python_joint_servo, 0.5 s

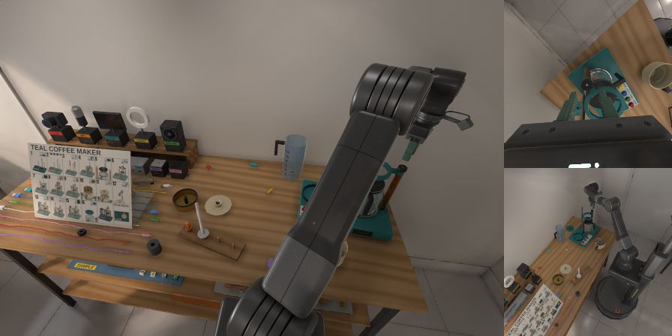R joints 30 53 40 0 87 95, 608 -397 315, -1 0 -100, -81 58 1, 38. Torso joints 529. Base. Camera -84 7 780, 76 12 -64, 15 -99 0
arm.servo_j([0.526, 0.926, 0.692, -0.003, 1.527, 1.664])
arm.gripper.move(0.038)
torso.move(0.529)
base.move(0.000, 0.000, 0.000)

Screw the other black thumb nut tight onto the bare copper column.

arm.servo_j([0.526, 0.928, 0.689, -0.003, 1.527, 1.664])
base.move(0.001, 0.099, 0.006)
